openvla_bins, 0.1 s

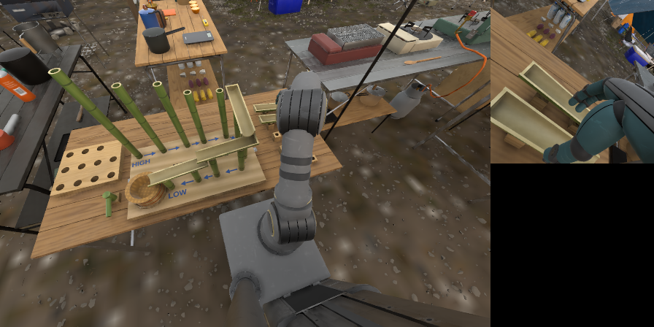R 164 -264 771, -13 53 84, -16 -84 51, 63, tips 13 2 104, 18 77 106, 3 77 105. Base. Head -17 59. Camera 653, 0 -52 -86

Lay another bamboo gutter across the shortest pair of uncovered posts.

129 130 133 128 126 124 200 128 128 128 128 128 128 128 128 128 128 128 128 128 128
